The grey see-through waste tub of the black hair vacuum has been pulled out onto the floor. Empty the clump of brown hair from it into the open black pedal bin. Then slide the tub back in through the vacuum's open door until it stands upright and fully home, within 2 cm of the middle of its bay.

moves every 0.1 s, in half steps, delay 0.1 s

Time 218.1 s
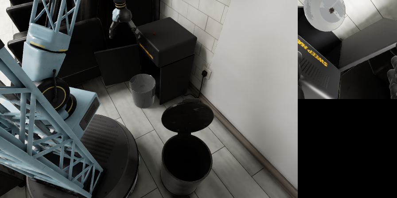C552 R455657511500600500404500528153t500408676i530590678m500590678r470590678e450516421

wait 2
Re516504495
Re526508493
Re528510493
Rt500502500i500498500m500498500r500498500e520506493
R498502500504504496500t500506500i500494500m500494500r500494500
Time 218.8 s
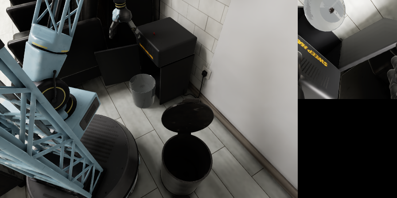C552 R455657511500600500404500528153t500408676i530590678m500590678r470590678e453518420

R494504502506508494500t500509500i500491500m500491500r500491500
R490504505507512490500t500510500i500490500m500490500r500490500
R492506504509516488500t500510499i500490499m500490499r500490499
R486506509511516485500t500508499i500490499m500490499r500490499
R488510509511516485500t500507500i500490500m500490500r500490500
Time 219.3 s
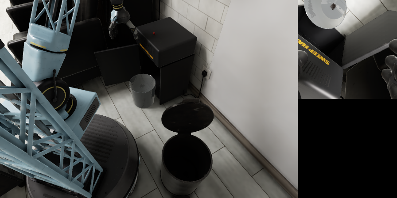C552 R454658512507600505407505537134t500420676i530577678m500577678r470577678e448515420

R489510511511516485500t500506500i500490500m500490500r500490500
R489510511511516485500t500507500i500489500m500489500r500489500
R489512511511516485500t500508500i500489500m500489500r500489500
R490514508511516485500t500508499i500489500m500489500r500489500
R492516508511516485500t500508499i500488500m500488500r500488500
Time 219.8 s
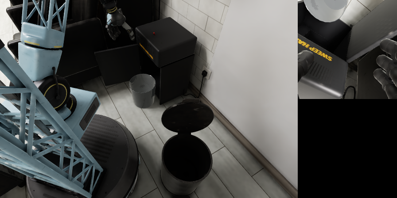C552 R451661515521597513415512551108t500430676i530561678m500561678r470561678e435513424

R492520508511516483500t500509500i500488500m500488500r500488500
R494526504509516484500t500510500i500488500m500488500r500488500
R496528500509516486500t500510500i500488500m500488500r500488500
R500532500511516485500t500511500i500495500m500495500r500495500
R500538498511516483500t500510500i500495500m500495500r500495500
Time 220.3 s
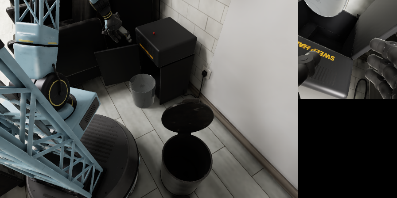C552 R450667517535592517425516564078t500442676i530544678m500544678r470544678e419515431

R504544494511516483500t500511500i500497500m500497500r500497500e426528540
R507550488511516485500t500511500
R511556485511514485500t500503500i500498500m500498500r500498500
R511562485511514485500i500499500m500499500r500499500
R515562483509514486500t500502500e420560546
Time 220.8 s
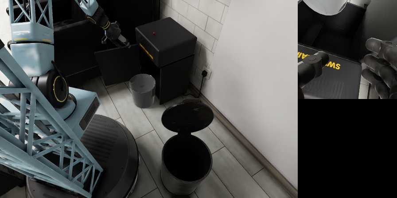C552 R452679515549585520438518576060t500456676i530539678m500539678r470539678e401523441

R519562481509514486500i500499500m500499500r500499500e450560543
R519564481509512488500t500510498i500495499m500495499r500495499e478558543
R519566483507510490500t500502500i500499500m500499500r500499500e488558543
R517566485507510490500t500501500i500501500m500501500r500501500e486562543
R517568485508510492500t500499501e488566541
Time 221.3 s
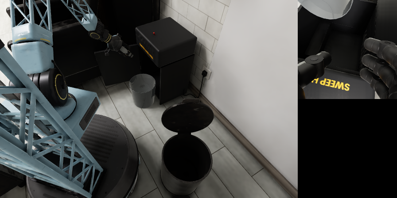C552 R457695510560578519449518584052t500461675i530536678m500536678r470536678e390537453

R517566487508510492500e494566538
R518566491508508492500e492568536
R516566493506508492500
R516566495506508492500
R514566501508508492500
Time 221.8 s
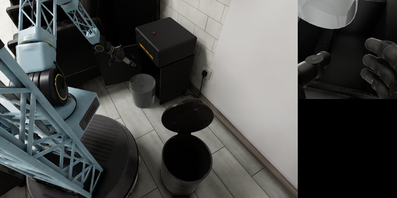C552 R462713507567572518459516590055t500459676i530538678m500538678r470538678e387555463

R510564503506508494500
R506550506504506494500
R504532506504504496500
R502514504
hold
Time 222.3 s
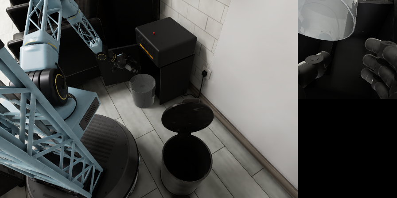C552 R465727508573567516466515593055t500459676i530538678m500538678r470538678e385572469

hold
R498520498t500501500
R496540496t500505500i500496500m500496500r500496500
R496558496t500508500i500493500m500493500r500493500
R498562498t500511500i500490500m500490500r500490500
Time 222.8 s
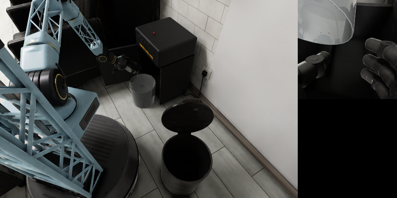C552 R465731508573567516466514593054t500460676i530537678m500537678r470537678e385576470

R498568498t500512500i500489500m500489500r500489500
R498568498t500503499i500499500m500499500r500499500
R498568498t500511497i500495499m500495499r500495499
R500566500t500502500i500498500m500498500r500498500
R500552500t500503500i500496500m500496500r500496500
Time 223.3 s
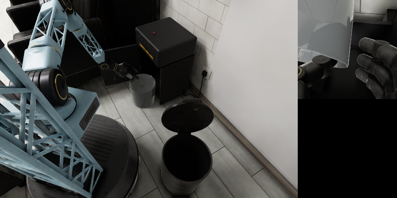C552 R464749507573566516466515593032t500472675i530528678m500528678r470528678e384593474

R500534500i500500501m500500501r500500501
R498514500t500509497i500496499m500496499r500496499
Rt500517494i500492497m500492497r500492497
R500504500t500515495i500492498m500492498r500492498
Rt500508498
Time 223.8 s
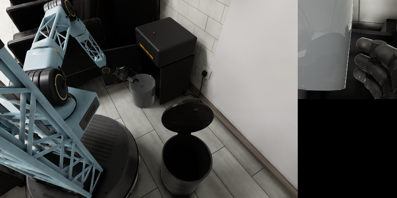C552 R464756507573567516466515593018t500481673i530522677m500522677r470522677e385600475

Rt500509497i500495499m500495499r500495499
Rt500510496i500494498m500494498r500494498
Rt500512495i500492498m500492498r500492498
Rt500511496r500492498
Ri500495499m500493499
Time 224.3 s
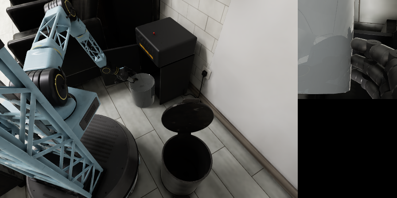C552 R464757507572567516466515593000t500492670i530513675m500514675r470514675e385601475

Rt500511496i500494499r500493498
Rm500492498r500492498
R500498500t500512495i500493498e504496500
R498488498i500493498m500491497r500491497e506486500
R496476492t500513494i500492498e500474498
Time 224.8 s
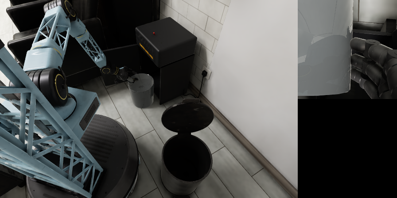C552 R464756507573567517466514593000t500492671i530512676m500513676r470513676e385600475

R481464473496506496500t500512495r500493498
R465462448492512494500t500514493i500490496m500491497e496456494
R454468432492510496500i500488495e498460494
R458480430t500517491m500490496e494470494
R472492453i500487495e494486496
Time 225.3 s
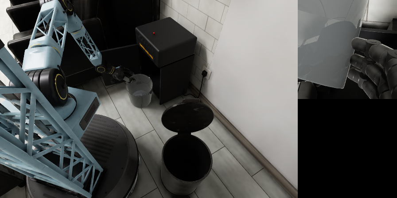C552 R458749498574566511471517594000t500490673i530514677m500513677r470511676e384591473

R489498483498500498500e502498500
hold
R502498500
hold
R500494500
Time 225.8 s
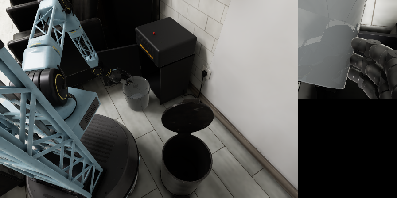C552 R454748492575566511471518594000t500491673i530514677m500513677r470511676e383589473

R500486500498500498500e500488500
R500476500e500478500
R500468500e500470500
R500462500e500464500
R500454500e500456500
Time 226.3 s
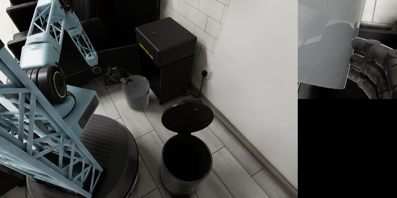C552 R454744492575566510471518594000t500491673i530514677m500513677r470511676e383585473

R500448500e498448498
R500452500e500454498
R500460500e500462500
R500460500e500460500
R500460500e500460500
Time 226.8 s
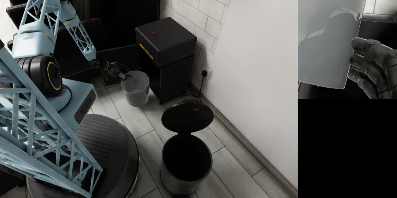C552 R454732492575566510471518594000t500491673i530514677m500513677r470511676e383573473

R500462498e500462500
R500464498e500464500
R500462500t500517491i500486495r500496499e500462500
R500460500e500462500
R500460500e500460500
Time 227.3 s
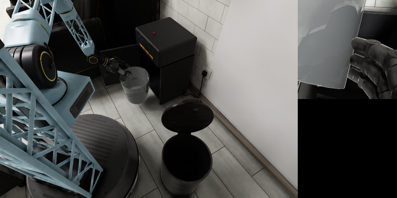C552 R454722492575566510471518594000t500491673i530514677m500513677r470511676e383563473

R500460500e500460500
R500460500e500460500
R500458500e500460500
R500460500e500460500
R500460500e500460500
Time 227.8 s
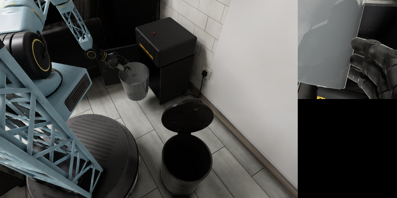C552 R454712492575566510471518594000t500491673i530514677m500513677r470511677e383553473

R500460498e500460500
R498458498e498460500
R498456500e498458500
R500456500e500456500
R502458500e502458500
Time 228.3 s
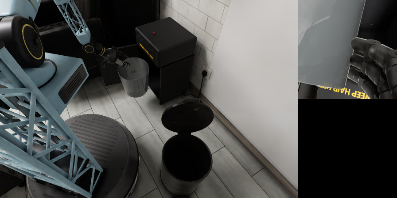C552 R454701492575566510471518594000t500491673i530514677m500513677r470511677e383542473

R500462500e500462500
R500460500e500462500
R500460500e500460500
R500460498e500460500
R500460498e500460500
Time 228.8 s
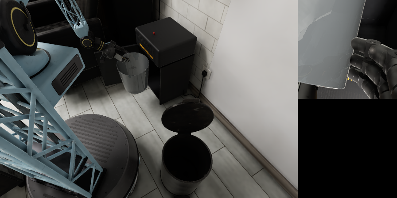C552 R454691492575566510471518594000t500491673i530514677m500513677r470511677e383532473

R500458500e500458500
R500456500e500458500
R500458500e500458500
R500462500e500464500
R500470500e500470502
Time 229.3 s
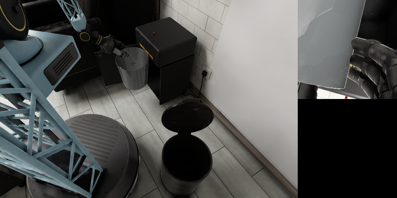C552 R454680492575566510471518594000t500491673i530514677m500513677r470511677e383521473

R500478498e500480502
hold
hold
R498496500
hold
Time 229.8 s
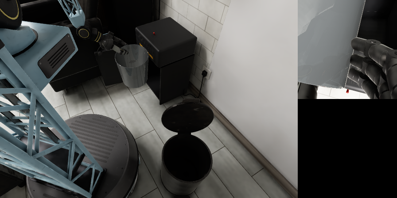C552 R454676492575566510471519594000t500491673i530514677m500513677r470511677e383517473

R500496500
hold
R504486494496502500500t500518491i500486494m500491497r500497499
R507464484490502503500
R518438469484502505500
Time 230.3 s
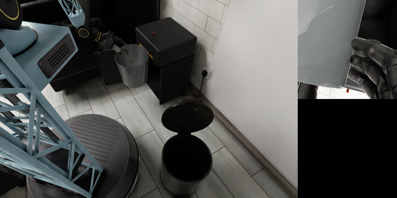C552 R454675491575566510471519594000t500491673i530514677m500513677r470511677e383516473

R530420456478502509500
R543412448473500511500
R551410445471500512500
R557414443470498510500
R561418443470496510500
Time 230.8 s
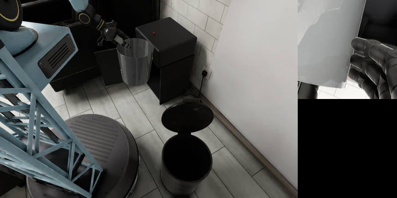C552 R463655480569573497469533589000t500491673i530514677m500513677r470511677e397492468

R565422441470496510500
R567426441468496510500
R571428440468496510500e594430451
R573430440470494510500e592436449
R573434438470494510500
